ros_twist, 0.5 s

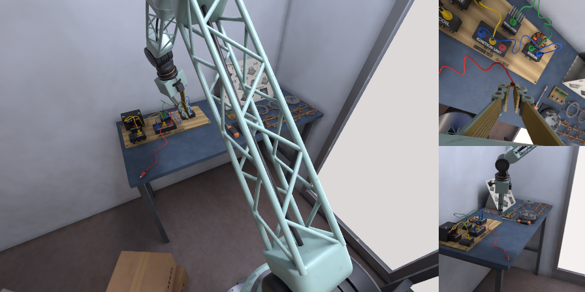R 933 -70 160, 9 -25 -96, 38 -89 27, 10. Base. Camera 54 173 744, 65 -33 -68, -45 -89 0

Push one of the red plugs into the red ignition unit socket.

twist: {linear: {x: 0.107, y: 0.085, z: -0.016}, angular: {x: 0.43, y: -0.42, z: -0.42}}
gripper: {position: 0.000}
cmd_vel: {linear: {x: 0.000, y: 0.000}, angular: {z: 0.000}}
